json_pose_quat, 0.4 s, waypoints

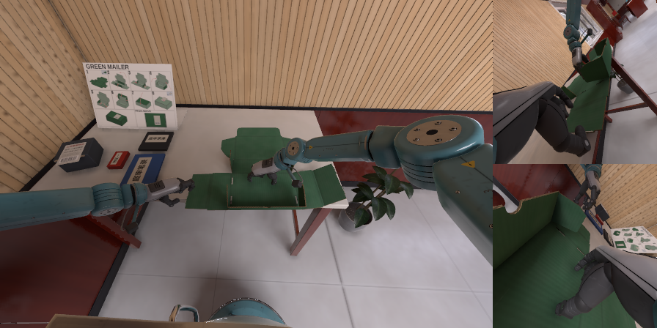R 552 -34 797, 15 -1 -99, 12 99 0, 50, tips 13 2 124, 14 90 125, 6 43 72. L 462 232 818, 29 -29 -91, -55 73 -40, 26, tips 16 -19 107, 16 -75 107, 6 -43 75. Base. Head 3 49. Camera 143 4 1358, 66 3 -75, 5 -100 0
{"right": {"position": [0.552, -0.034, 0.797], "rotation": [0.073, 0.059, 0.996, -0.002], "gripper": 0.050, "thumb": [0.013, 0.002, 0.124], "index": [0.014, 0.090, 0.125], "middle": [0.006, 0.043, 0.072]}, "left": {"position": [0.462, 0.232, 0.818], "rotation": [0.091, -0.317, 0.926, -0.186], "gripper": 0.026, "thumb": [0.016, -0.019, 0.107], "index": [0.016, -0.075, 0.107], "middle": [0.006, -0.043, 0.075]}, "base": [0.000, 0.000, 0.000], "head": [0.050, 0.851]}

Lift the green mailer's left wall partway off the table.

{"right": {"position": [0.550, -0.038, 0.779], "rotation": [0.067, 0.059, 0.996, -0.011], "gripper": 0.049, "thumb": [0.015, 0.003, 0.124], "index": [0.015, 0.091, 0.126]}, "left": {"position": [0.464, 0.221, 0.773], "rotation": [0.087, -0.315, 0.927, -0.185], "index": [0.017, -0.075, 0.108]}, "head": [0.049, 0.850]}
